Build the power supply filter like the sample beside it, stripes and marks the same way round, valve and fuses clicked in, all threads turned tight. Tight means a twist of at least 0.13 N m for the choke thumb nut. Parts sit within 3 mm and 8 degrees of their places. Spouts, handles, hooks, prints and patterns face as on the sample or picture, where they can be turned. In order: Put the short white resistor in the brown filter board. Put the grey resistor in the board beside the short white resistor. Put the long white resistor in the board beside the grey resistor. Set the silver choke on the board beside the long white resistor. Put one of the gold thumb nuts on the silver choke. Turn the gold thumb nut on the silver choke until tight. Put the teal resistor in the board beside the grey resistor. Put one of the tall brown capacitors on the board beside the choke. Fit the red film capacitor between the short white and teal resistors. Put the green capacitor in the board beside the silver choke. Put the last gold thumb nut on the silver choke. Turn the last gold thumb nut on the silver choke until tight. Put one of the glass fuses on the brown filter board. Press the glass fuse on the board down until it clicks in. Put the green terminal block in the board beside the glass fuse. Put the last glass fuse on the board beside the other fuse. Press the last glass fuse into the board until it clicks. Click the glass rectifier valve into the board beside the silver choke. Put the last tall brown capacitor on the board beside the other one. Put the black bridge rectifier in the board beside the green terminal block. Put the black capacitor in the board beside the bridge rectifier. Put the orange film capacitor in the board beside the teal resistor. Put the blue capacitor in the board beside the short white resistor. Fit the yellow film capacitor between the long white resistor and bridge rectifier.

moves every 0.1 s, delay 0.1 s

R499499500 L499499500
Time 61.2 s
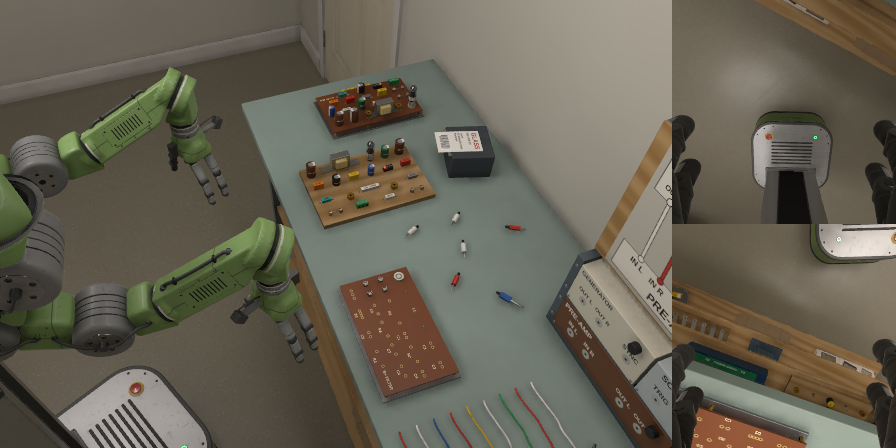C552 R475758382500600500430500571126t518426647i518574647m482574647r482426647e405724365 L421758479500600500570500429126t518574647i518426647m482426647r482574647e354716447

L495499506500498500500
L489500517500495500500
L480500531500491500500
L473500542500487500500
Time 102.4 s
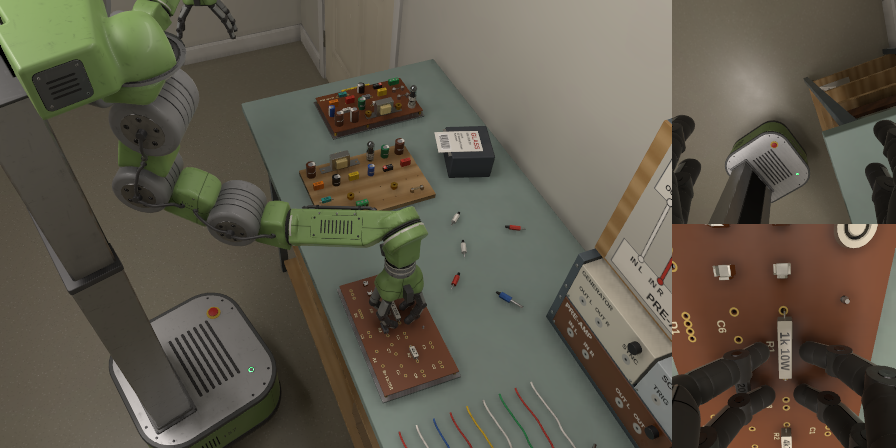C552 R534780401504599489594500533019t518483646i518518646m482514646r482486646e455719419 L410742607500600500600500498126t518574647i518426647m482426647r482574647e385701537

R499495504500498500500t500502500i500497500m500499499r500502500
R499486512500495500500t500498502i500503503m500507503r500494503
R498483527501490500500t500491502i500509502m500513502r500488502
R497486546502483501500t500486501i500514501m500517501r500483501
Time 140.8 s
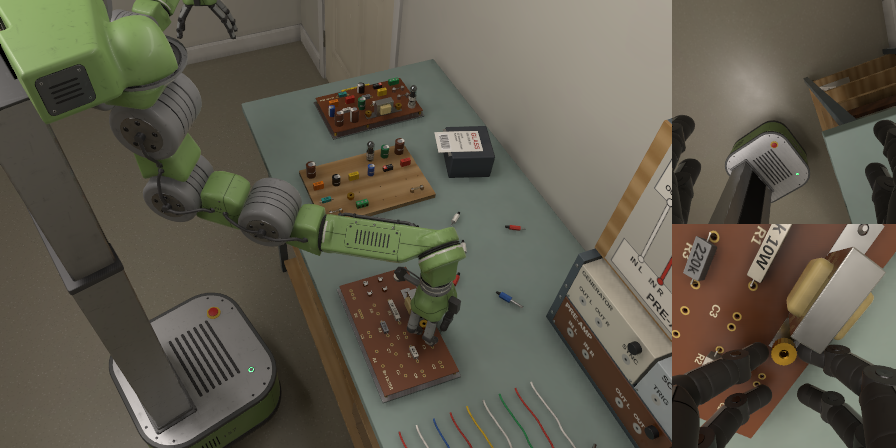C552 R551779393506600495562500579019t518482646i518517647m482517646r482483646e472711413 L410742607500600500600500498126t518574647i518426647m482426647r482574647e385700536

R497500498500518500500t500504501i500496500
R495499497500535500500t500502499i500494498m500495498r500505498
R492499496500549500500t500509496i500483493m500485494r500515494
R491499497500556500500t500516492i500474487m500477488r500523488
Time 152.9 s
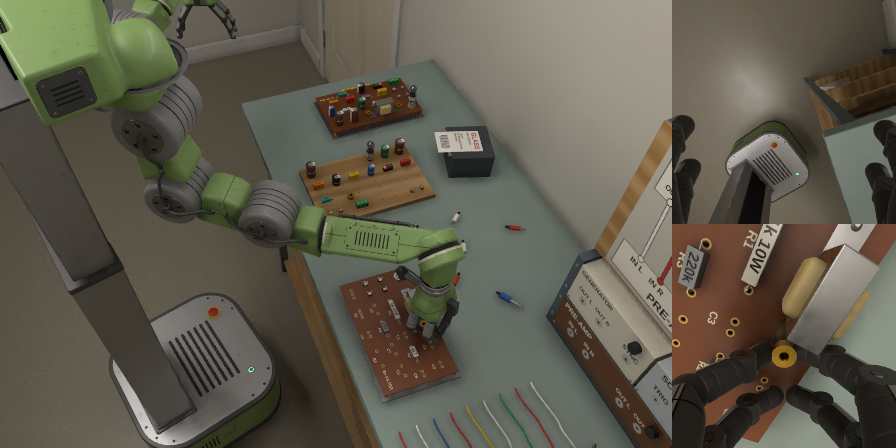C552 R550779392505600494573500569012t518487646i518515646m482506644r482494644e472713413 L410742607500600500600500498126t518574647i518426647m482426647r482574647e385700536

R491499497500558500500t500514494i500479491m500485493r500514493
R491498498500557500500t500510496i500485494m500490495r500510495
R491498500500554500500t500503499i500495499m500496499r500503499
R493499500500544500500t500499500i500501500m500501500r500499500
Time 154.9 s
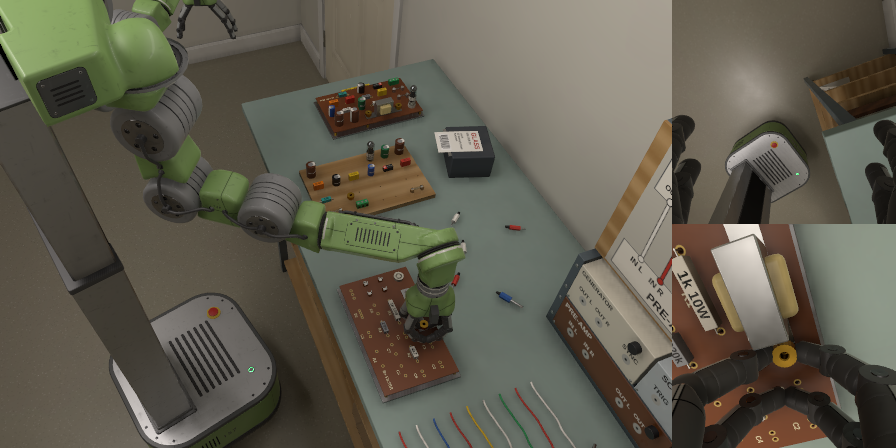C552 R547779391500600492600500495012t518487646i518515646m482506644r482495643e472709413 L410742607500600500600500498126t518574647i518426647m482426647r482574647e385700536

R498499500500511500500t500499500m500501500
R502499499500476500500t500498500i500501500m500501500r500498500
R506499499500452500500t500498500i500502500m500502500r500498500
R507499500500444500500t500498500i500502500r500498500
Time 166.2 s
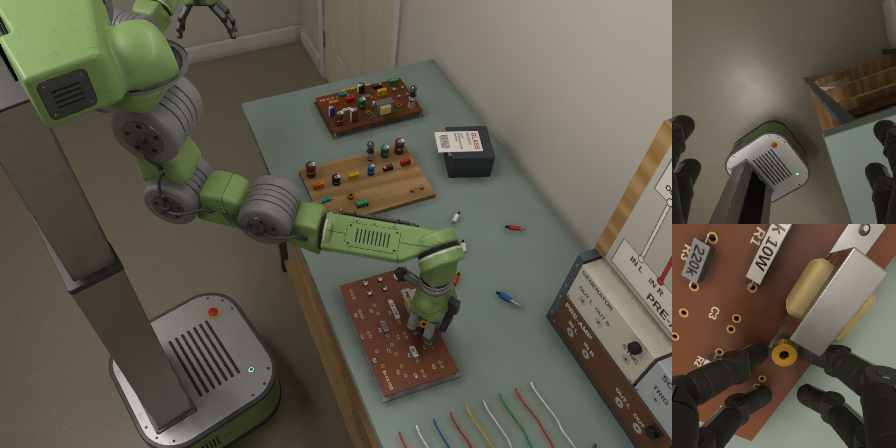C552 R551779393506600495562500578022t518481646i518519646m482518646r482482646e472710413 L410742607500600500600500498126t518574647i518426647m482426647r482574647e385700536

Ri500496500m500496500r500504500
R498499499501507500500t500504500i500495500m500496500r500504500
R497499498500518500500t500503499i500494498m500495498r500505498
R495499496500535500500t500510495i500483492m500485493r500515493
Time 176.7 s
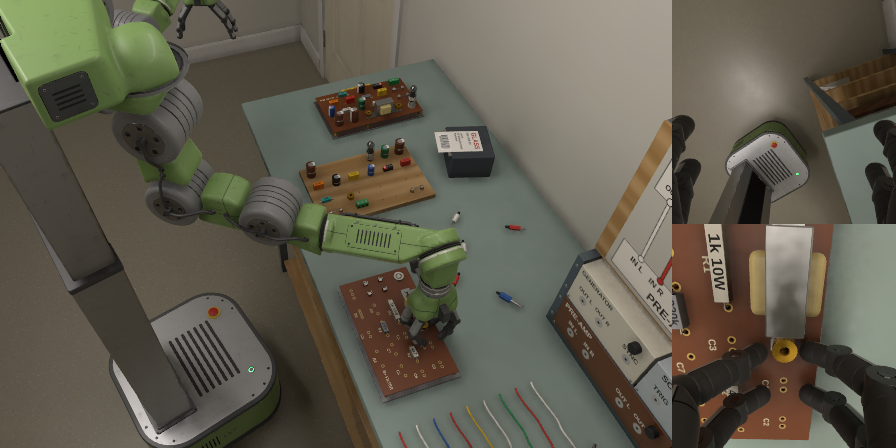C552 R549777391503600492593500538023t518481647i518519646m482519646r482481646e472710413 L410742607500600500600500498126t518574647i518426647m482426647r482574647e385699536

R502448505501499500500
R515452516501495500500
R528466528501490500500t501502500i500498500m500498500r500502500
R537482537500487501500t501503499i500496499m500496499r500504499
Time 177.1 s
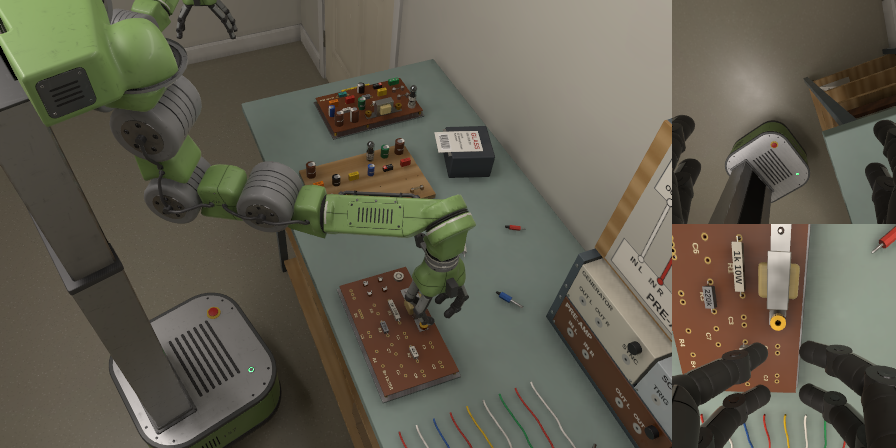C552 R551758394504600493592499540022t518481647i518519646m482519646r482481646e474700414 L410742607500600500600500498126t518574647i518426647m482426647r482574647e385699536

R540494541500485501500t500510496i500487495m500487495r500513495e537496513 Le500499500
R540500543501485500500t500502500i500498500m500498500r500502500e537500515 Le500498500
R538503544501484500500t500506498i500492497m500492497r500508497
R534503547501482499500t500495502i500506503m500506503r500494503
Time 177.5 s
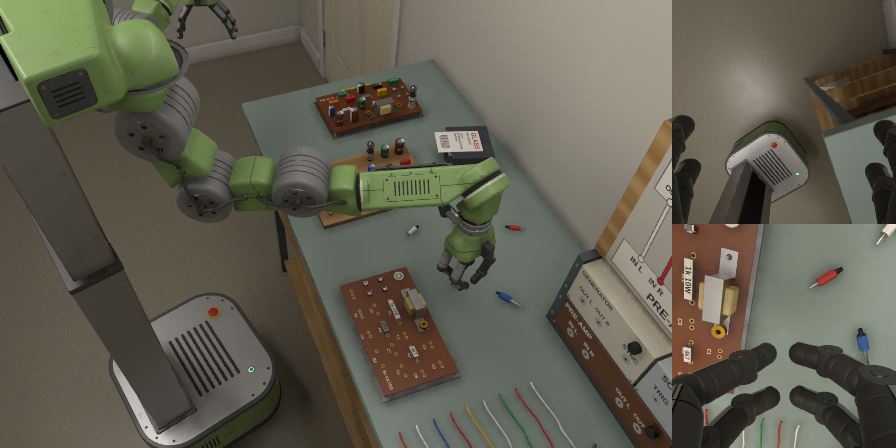C552 R567754410503600494582501557008t518488644i518511644m482511644r482489644e488697419 L410743607500600500600500498126t518574647i518426647m482426647r482574647e385699536

R529504549501481499500e529495522 Le501499501
R521505551501480499500e522498523 Le501498501
R513505551501480499500e515496523
R503506549501479499500e505500523
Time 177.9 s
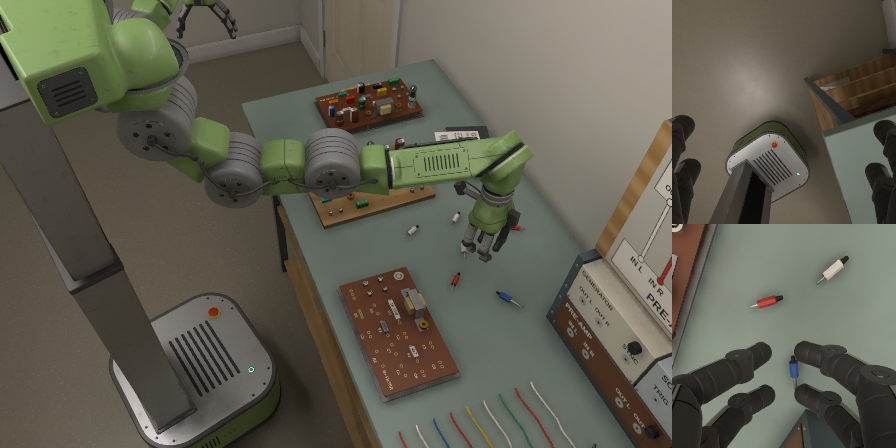C552 R580756430504600496564501576017t518483646i518516646m482516647r482484646e500693428 L410742607500600500600500498126t518574647i518426647m482426647r482574647e385698536

R493505547501479499500e495507522
R482505545500479499500e484516520
R472505543500480498500e477522518
R462506540500480498500e469527515
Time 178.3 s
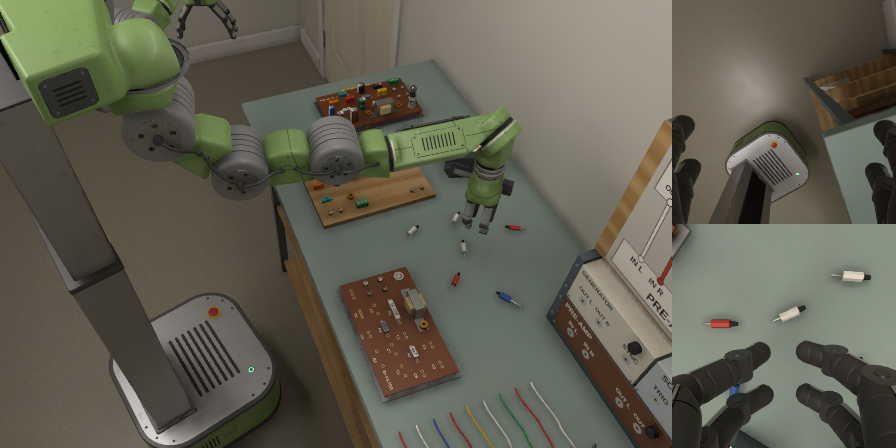C552 R579758450505600498539500592018t518483646i518517647m482517647r482484647e499695436 L410742607500600500600500498126t518574647i518426647m482426647r482574647e385699536

R455505537500481498500
R450505533500482498500
R448505529500484497500
R445505526500485497500
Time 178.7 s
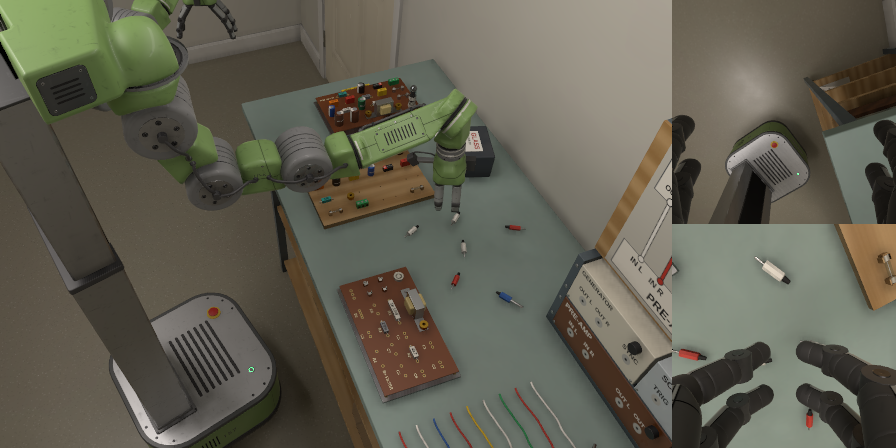C552 R562760466510600499513500599018t518483646i518517647m482517647r482484647e483707441 L410742607500600500600500498126t518574647i518426647m482426647r482574647e384698536

R444504523500486497500
R443504520500487497500
R443504518500488497500
R442504516501488497500
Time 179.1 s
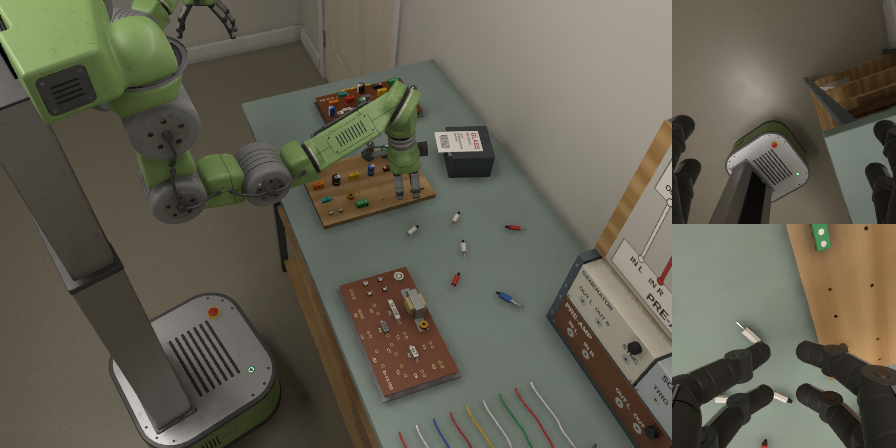C552 R539762476515599501492500600018t518483646i518517647m482517647r482484647e462716440 L410742607500600500600500498126t518574647i518426647m482426647r482574647e385698536

R442504515501488496500
R442507515501489496500
R444511515501490497500
R452517513501491498500
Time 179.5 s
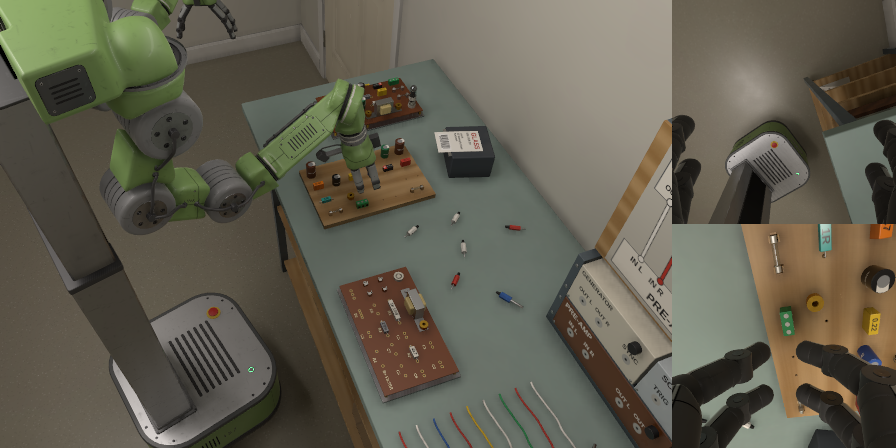C552 R516764483521598505476500597018t518483646i518517647m482517647r482484647e443721433 L410742607500600500600500498126t518574647i518426647m482426647r482574647e385698536

R462523509501493498500e478514483 Le500500499
R476525505501495499500
R488523502
R496517500501499500500
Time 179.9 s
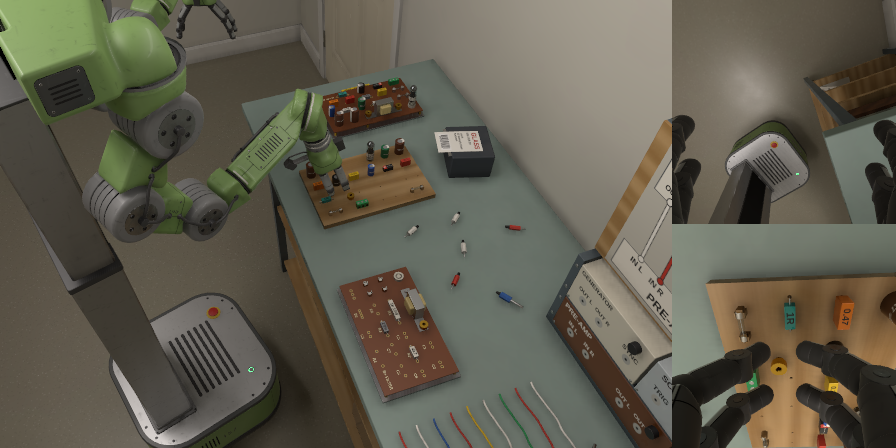C552 R500772487524597508465500594018t518483646i518517647m482517647r482484647e433726426 L410742607500600500600500498126t518574647i518426647m482426647r482574647e385698536

R498511500
R498504499
hold
R499500499
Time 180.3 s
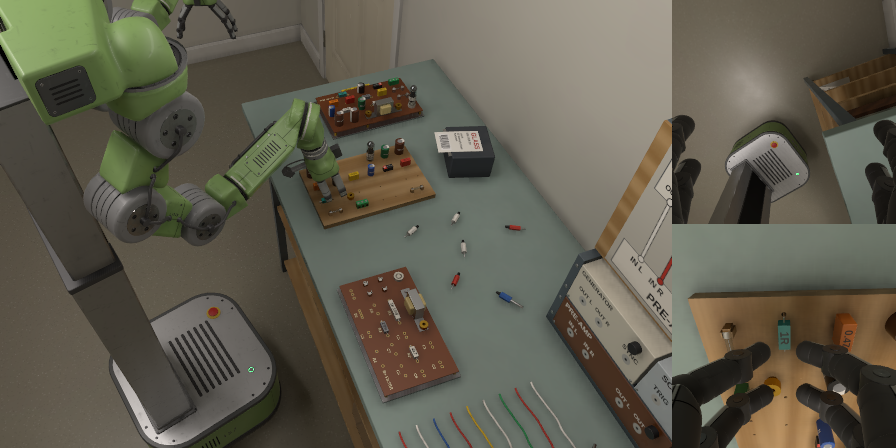C552 R499777488524597509465500594018t518483646i518517647m482517647r482484647e432728425 L410742607500600500600500498126t518574647i518426647m482426647r482574647e385698536

hold
R500501499e500493500
R500505499e500495500
R500509500
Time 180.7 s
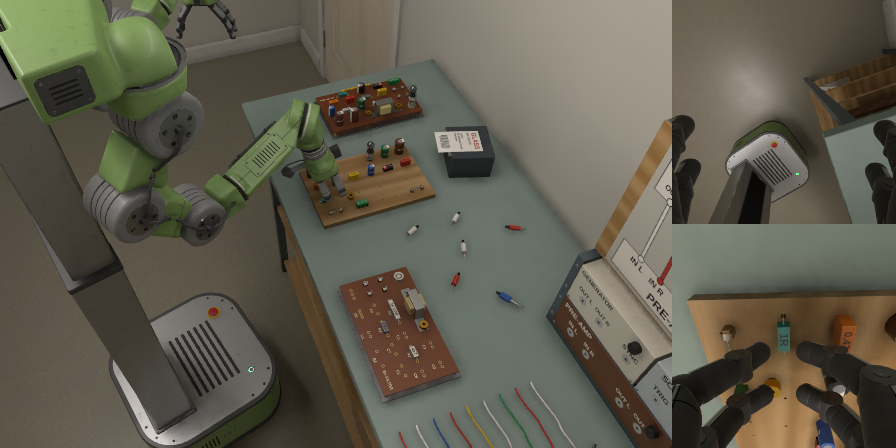C552 R498777488524597509465500594018t518483646i518517647m482517647r482484647e432727425 L410742607500600500600500498126t518574647i518426647m482426647r482574647e385698536

R499511500
R500508499
hold
R499501499
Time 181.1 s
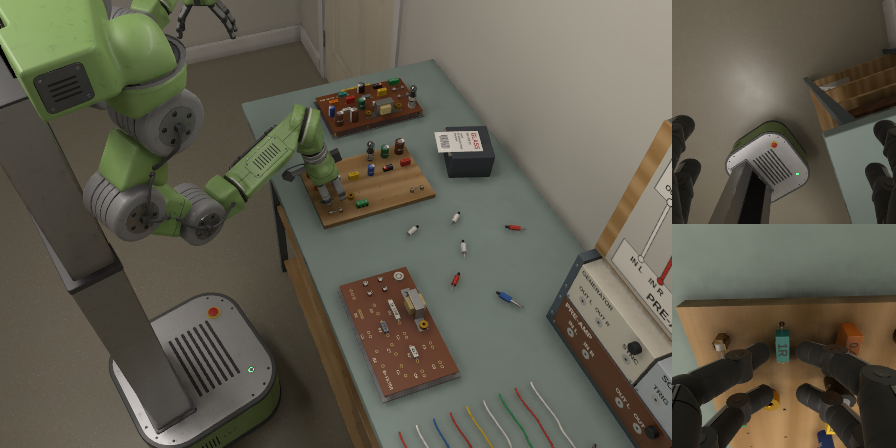C552 R499781488524597509465500594018t518483646i518517647m482517647r482484647e432727425 L410742607500600500600500498126t518574647i518426647m482426647r482574647e385698536

R499500499
Rt500505500i500495500m500495500r500505500
hold
Rt500505500i500495500m500494500r500505500
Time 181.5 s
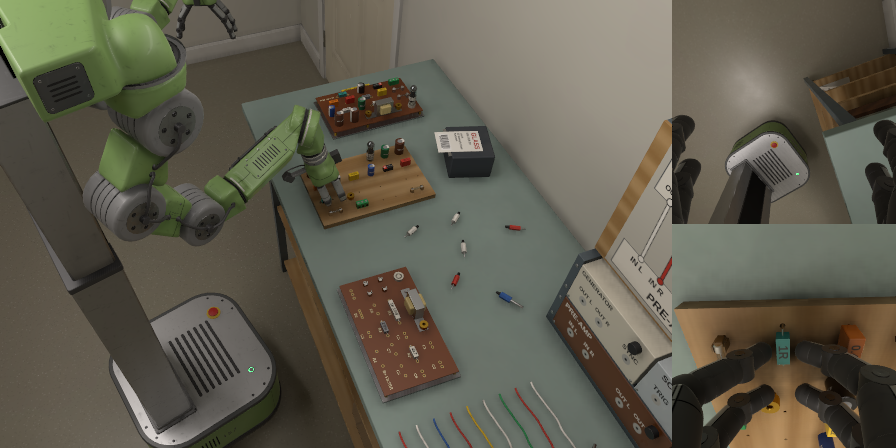C552 R498781488524597510465500594014t518486646i518515647m482515647r482486647e432727425 L410742607500600500600500498126t518574647i518426647m482426647r482574647e385698536

Rt500505500i500495500m500494500r500505500
Rt500505500i500495500m500494500r500505500
Rt500499500i500499500m500494500r500505500
Rt500502499i500497499m500497499
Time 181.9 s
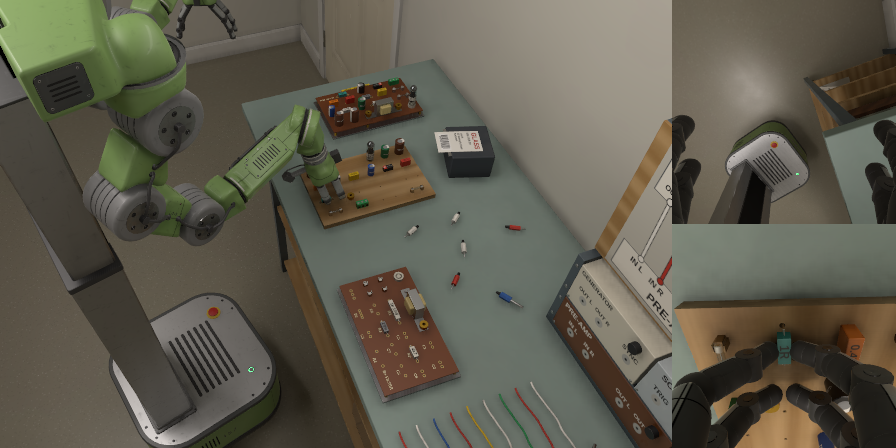C552 R498781488524597510465500594007t518489647i518512648m482508647r482491647e432727425 L410742607500600500600500498126t518574647i518426647m482426647r482574647e385698536

Rt500506498i500492497m500495498r500505498
Rt500510496i500488495m500491495r500509495
Ri500488495
Rt500508497
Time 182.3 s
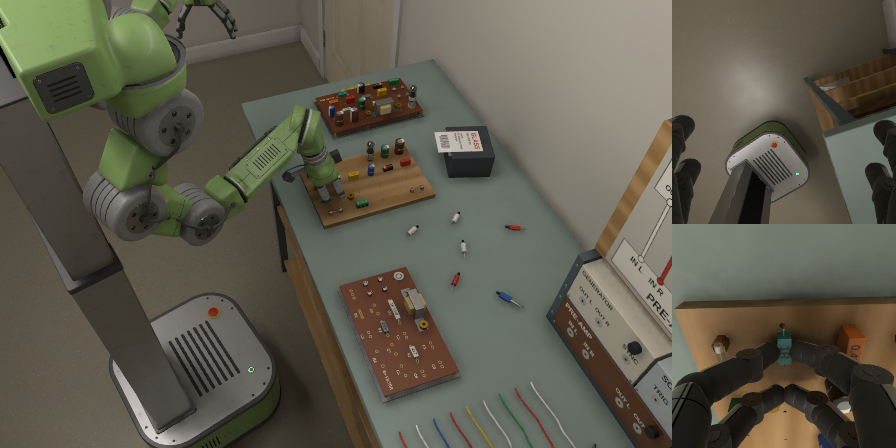C552 R498781488524597509465500594005t518490647i518512647m482506646r482494646e432727425 L410742607500600500600500498126t518574647i518426647m482426647r482574647e385698536

Rt500507497
hold
hold
R500489499
R503478500
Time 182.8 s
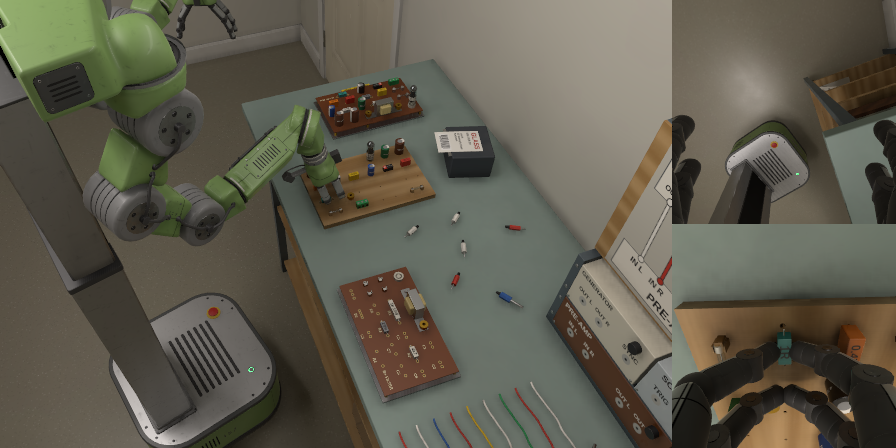C552 R498781488524597509465500594005t518490647i518512647m482505646r482494646e432727425 L410742607500600500600500498126t518574647i518426647m482426647r482574647e385698536

R518470504500503500500
R535472506500507500500
R552479503500512500500
R559489494500516500500
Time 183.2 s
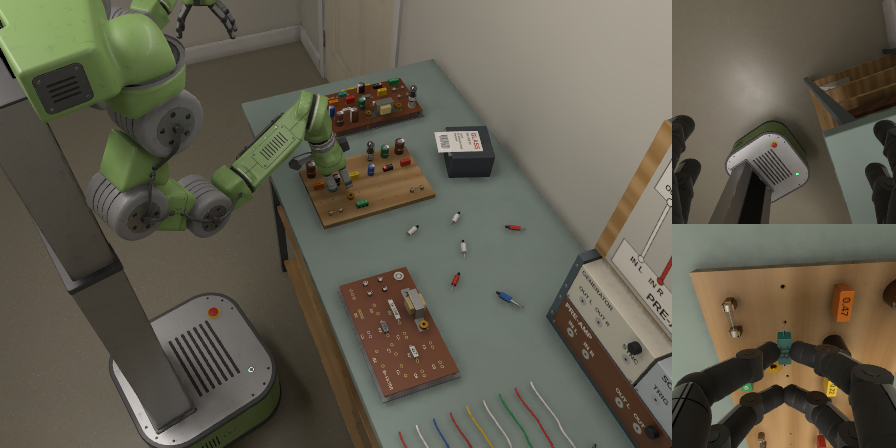C552 R505772489524597508469500595005t518490647i518512647m482505646r482494646e437724430 L410742607500600500600500498126t518574647i518426647m482426647r482574647e385698536

R551493472500519500500
R537493451500521499500
R523493437500521499500
R516493433500520499500
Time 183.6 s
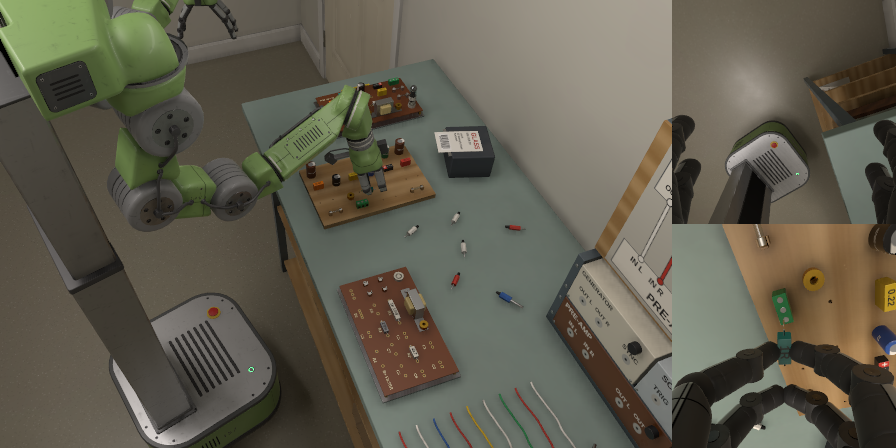C552 R526768480525597502493500600005t518490647i518512647m482505646r482494646e448721435 L411743607500600500600500498126t518574647i518426647m482426647r482574647e385698536

R515494433500520499500
R518495435499520499500
R519495435499520500500
R517495435499521500500
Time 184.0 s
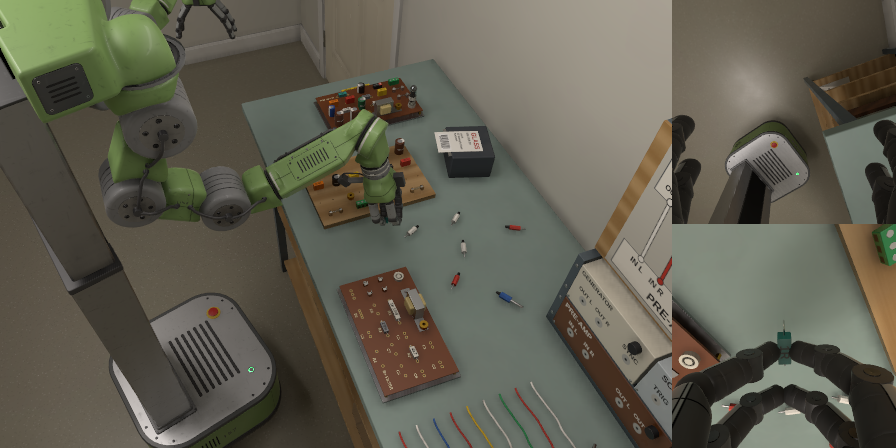C552 R533766453525597495522499598005t518490647i518512647m482505646r482494646e447721429 L410742606500600500600500498126t518574647i518426647m482426647r482574647e385698536

R512494434499521500500
R507494433499521500500
R504493432499521499500
R503494431499521499500
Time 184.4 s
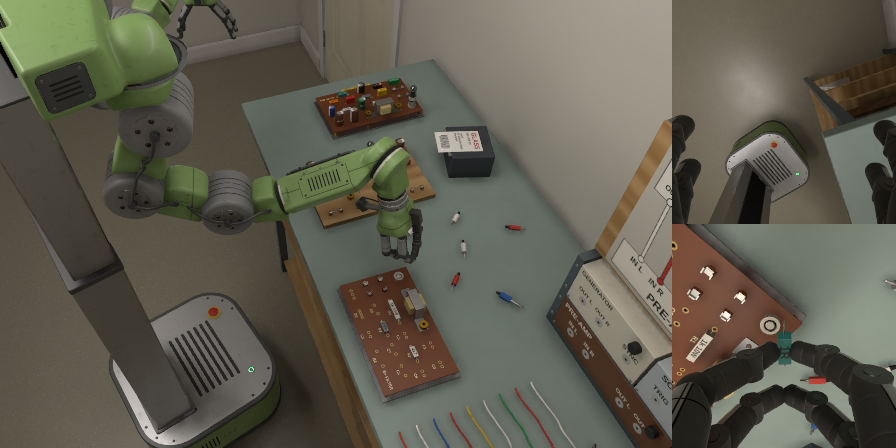C552 R539764427522597488549500587005t518490647i518512647m482505646r482494646e450719425 L410742607500600500600500498126t518574647i518426647m482426647r482574647e385698536

R498494432499522500500
R492493435499523500500
R480493438499525500500
R471494442500525500500
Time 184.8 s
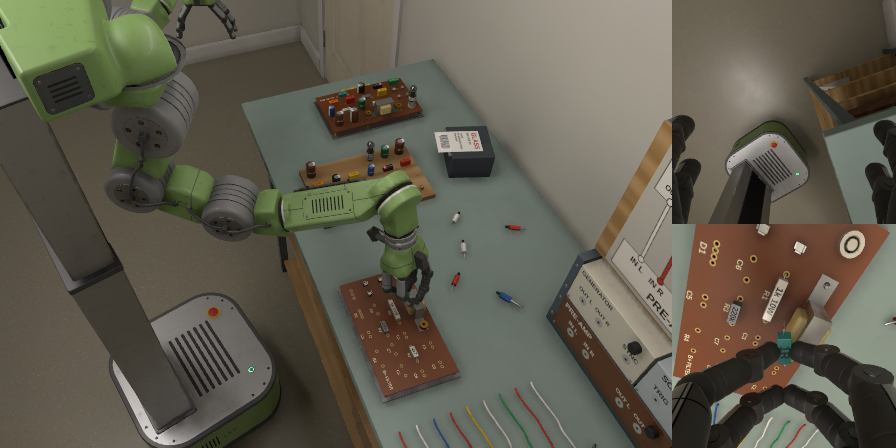C552 R538761399518597482573500568005t518490647i518512647m482505646r482494646e453717420 L410742607500600500600500498126t518574647i518426647m482426647r482574647e385698536

R469499449500524500500
R473505457499522500500
R483519472499515500500
R492530487499507500500
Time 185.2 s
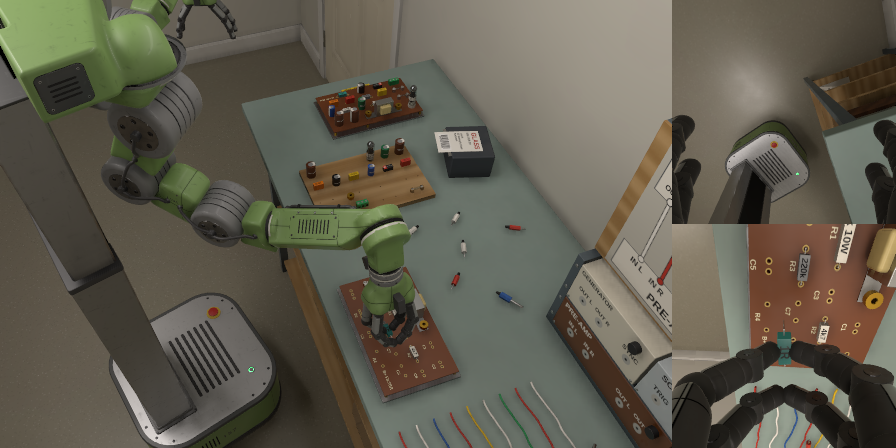C552 R527761377511597477592499540005t518490647i518512647m482505646r482494646e449717416 L410742607500600500600500498126t518574647i518426647m482426647r482574647e385698536

R498531496
R499525498499501500500
R499516499
R498510500
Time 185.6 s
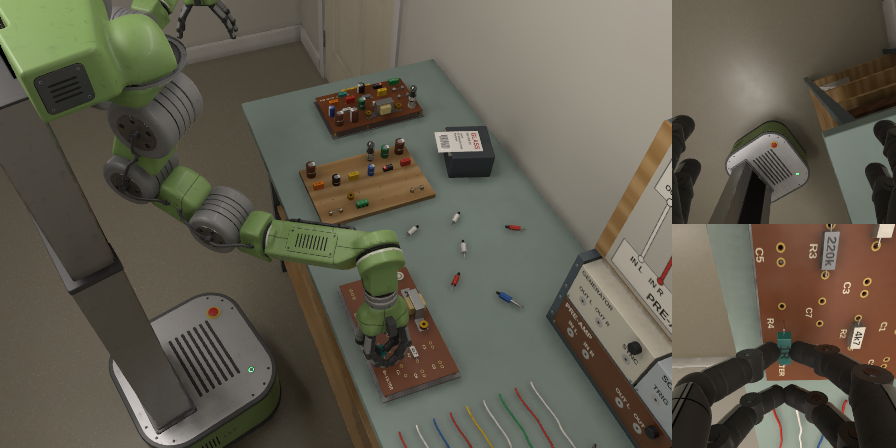C552 R525772374509597476594500534005t518490647i518512647m482505646r482494646e448720416 L410742607500600500600500498126t518574647i518426647m482426647r482574647e385698536

hold
hold
hold
hold
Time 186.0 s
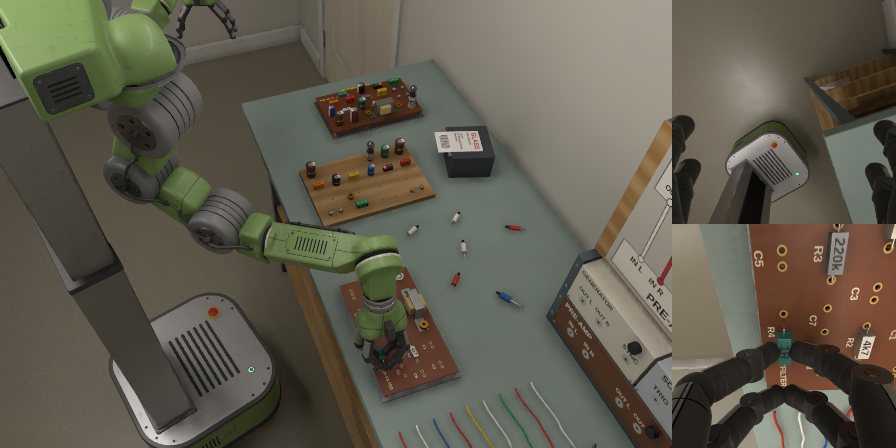C552 R525775374509597476594500533005t518490647i518512647m482505646r482494646e448721416 L410742607500600500600500498126t518574647i518426647m482426647r482574647e385698536

R499504500e499495500
R499509500e498498501 Le500497500
R499510500
R499509499
R499505499
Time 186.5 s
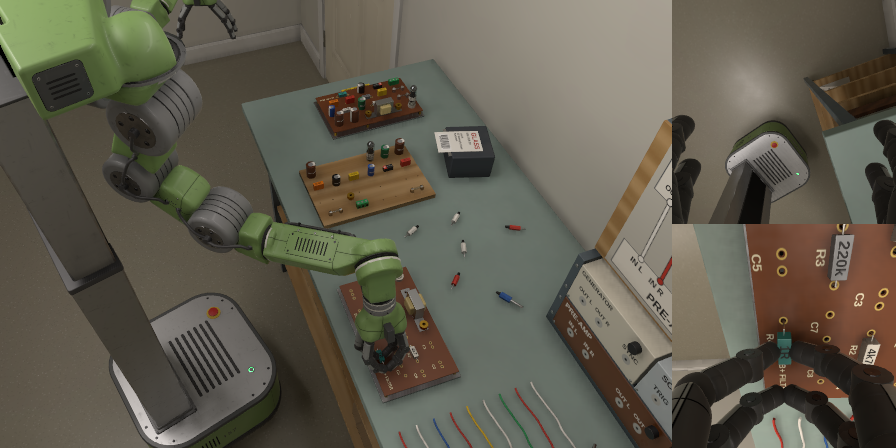C552 R525778374509597476594500533005t518490647i518512647m482505646r482494646e448721417 L410742607500600500600500498126t518574647i518426647m482426647r482574647e385697536

hold
R499500500
hold
hold
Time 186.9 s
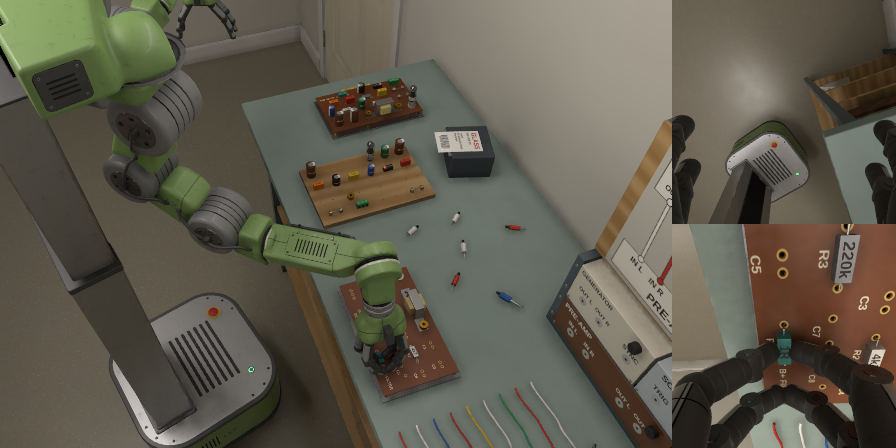C552 R525779374509597476594500533005t518490647i518511647m482505646r482494646e447721417 L410742607500600500600500498126t518574647i518426647m482426647r482574647e385697536

hold
hold
R499501500
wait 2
Rt500504498i500494498m500496498r500504498
Rt501500500i500499500m500499500r500501500
Rt500499500i500501500m500501500r500499500
Rt500499500i500502500m500502500r500498500
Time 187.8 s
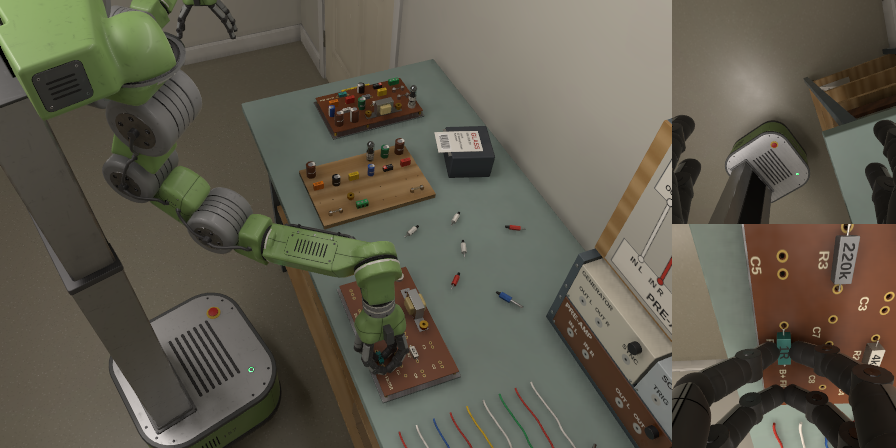C552 R525779374509597476594500533006t519489647i518512647m482506646r482493646e447721417 L410742607500600500600500498126t518574647i518426647m482426647r482574647e385697536

Rt500498500i500503500m500502500r500498500
Rt500497500i500503500m500503500r500497500
Rt500494500i500505500m500507500r500494500
Rt500494500i500505500
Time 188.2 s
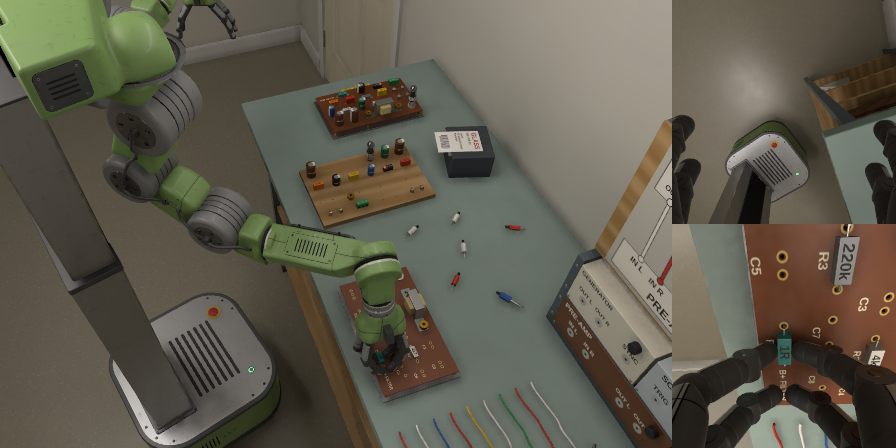C552 R525779374509597476594500533010t519488646i518514646m482508646r482491646e447721417 L410742607500600500600500498126t518574647i518426647m482426647r482574647e385697536

Rt500495500i500505500r500496500
Ri500504501
R500493500t500499501i500500501m500502501
R501480503501499500500t500502500i500497499m500497499r500504499
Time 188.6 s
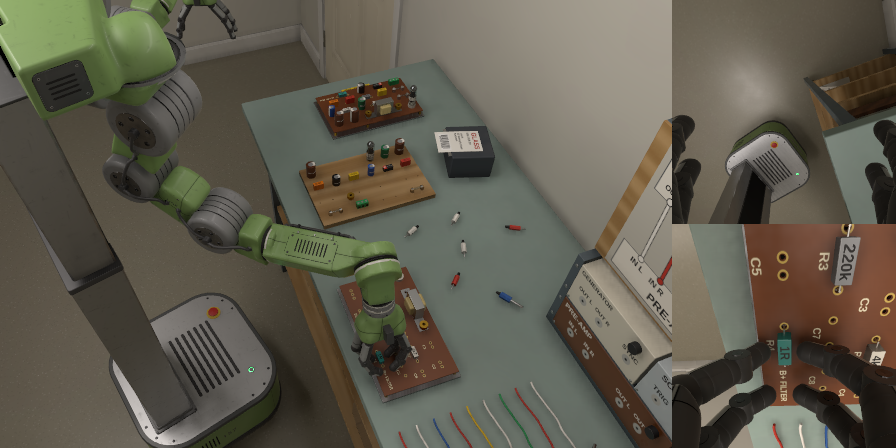C552 R525779374509597476594500533019t519483646i518518646m482514646r482486646e447721417 L410742607500600500600500498126t518574647i518426647m482426647r482574647e385697536

R505471517502496500500t500502499i500497499m500498499r500502499
R510473539504492501500t500497500i500502500m500503500r500497501
R514481556505488502500t500492501i500508501m500510501r500489501
R517490564505486503500t500491501i500509501m500512501r500488501
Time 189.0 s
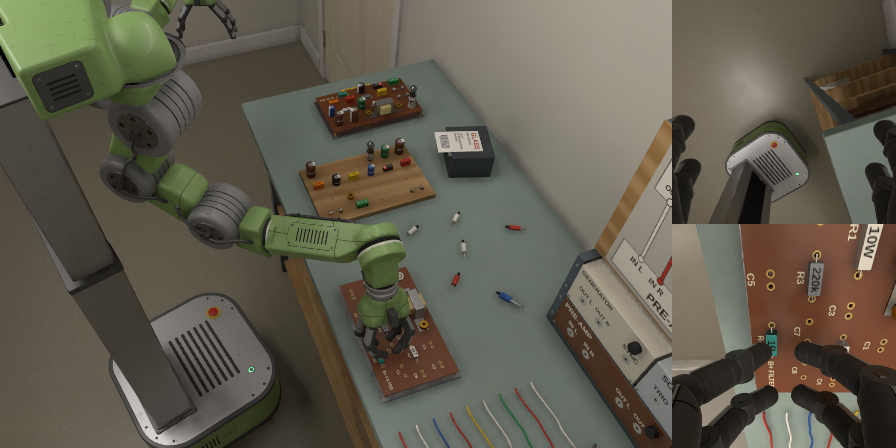C552 R527770382510597479592499539017t519483646i518516646m482514646r482487646e448718418 L410742606500600500600500498126t518574647i518426647m482426647r482574647e385697536

R518496566505486503500
R517499567506486503500
R516499567505485503500
R515499568505485503500i500501500
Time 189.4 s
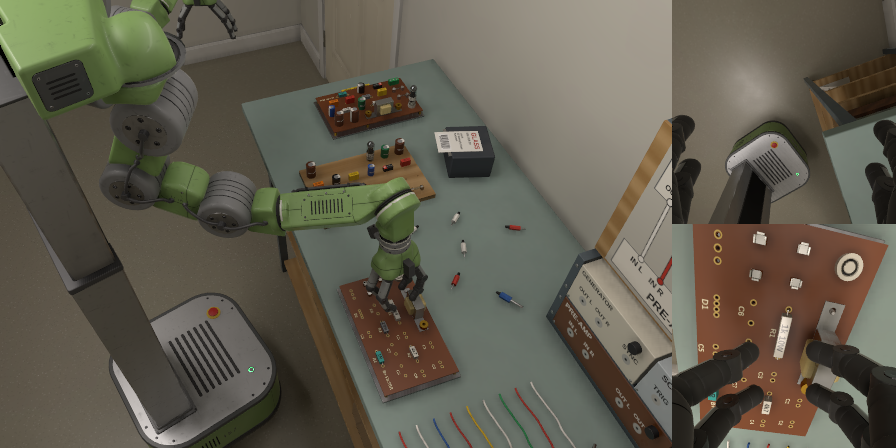C552 R534768409509599487583500556034t519474647i518525647m482525647r482475647e452715422 L410742607500600500600500498126t518574647i518426647m482426647r482574647e385697536

R514499568504485502500
R513498568503485502500
R512498569502485501500
R510499569502484501500
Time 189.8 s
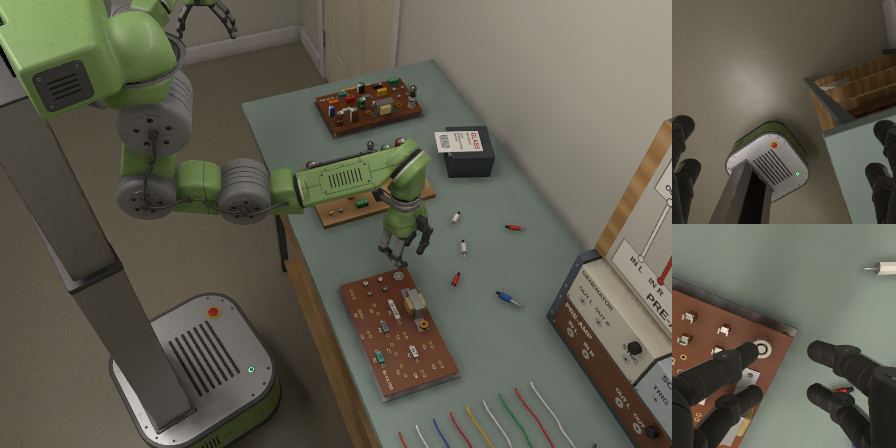C552 R540767436507599493570500572035t519474647i518525647m482526647r482475647e459712428 L410742607500600500600500498126t518574647i518426647m482426647r482574647e385697536

R509499570501484500500
R508498569501484499500
R507498569500485498500
R506498568500485498500
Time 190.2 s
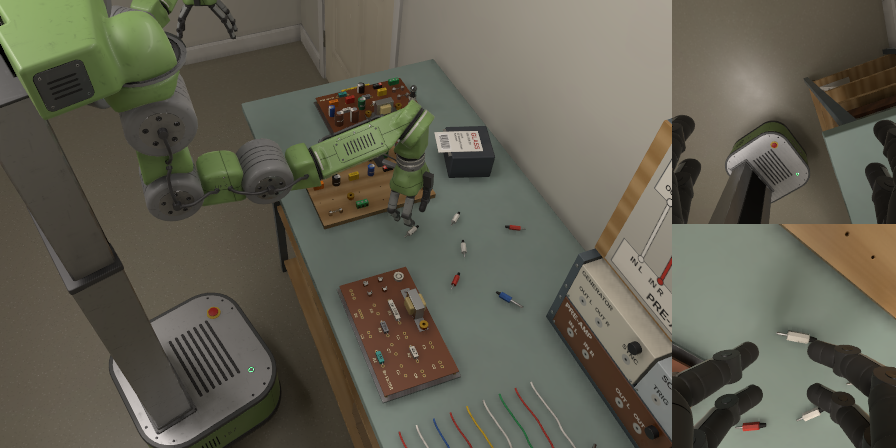C552 R544767465508600495552500585035t519474647i518525647m482526647r482475647e468709439 L410742607500600500600500498126t518574647i518426647m482426647r482574647e384697536

R505498569500484497500
R503498569500484496500
R502499569499484494500
R501498569499484493500
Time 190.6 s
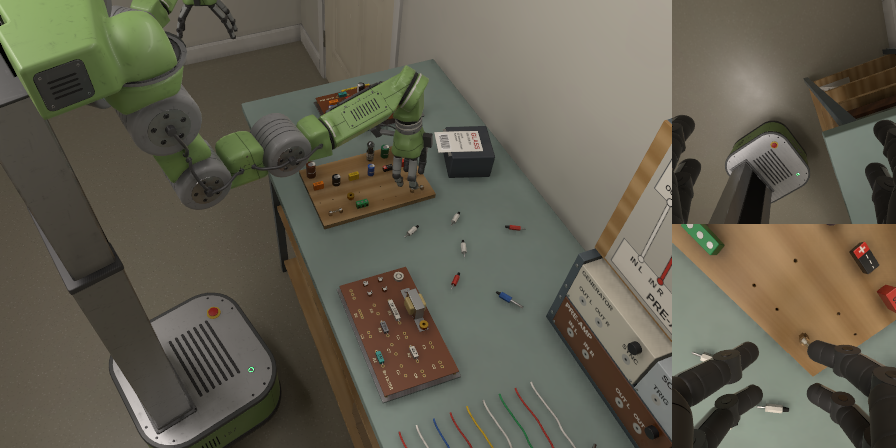C552 R546767494512599495532500595035t519474647i518525647m482526647r482475647e474705453 L410742607500600500600500498126t518574647i518426647m482426647r482574647e384697536

R500500566500485493500
R499502560500486493500
R499506547500488494500
R500509530501492496500
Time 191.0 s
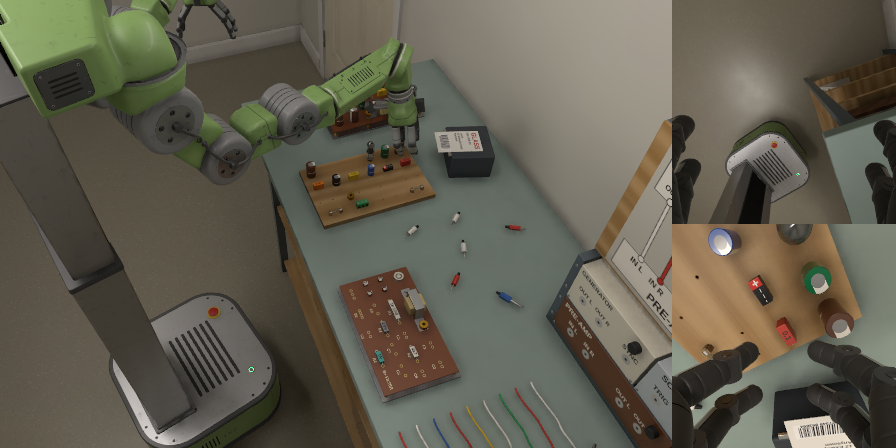C552 R547767521521598497512501599035t519474647i518525647m482526647r482475647e478699469 L410742607500600500600500498126t518574647i518426647m482426647r482574647e384697536

R500510516501495498500
R500507507
R500503502501499499500
R500501500
